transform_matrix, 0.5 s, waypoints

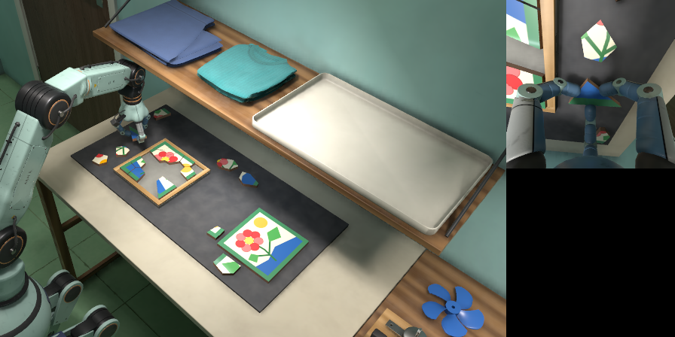R 551 124 44, 0 0 -100, 32 95 0, 30, tips 0 -25 132, 20 11 133, -19 11 132. Base. Camera -240 -985 1178, 58 44 -69, 66 -75 7
matrix: -0.947 0.321 0.000 0.551 0.321 0.947 0.003 0.124 0.001 0.003 -1.000 0.044; gripper: 0.030; thumb: 0.000 -0.025 0.132; index: 0.020 0.011 0.133; middle: -0.019 0.011 0.132
base: 0.000 0.000 0.000

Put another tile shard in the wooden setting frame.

matrix: -0.552 0.834 -0.004 0.529 0.834 0.552 0.003 0.084 0.005 -0.002 -1.000 0.045; gripper: 0.016; thumb: 0.000 -0.018 0.129; index: 0.009 0.005 0.126; middle: -0.010 0.005 0.126
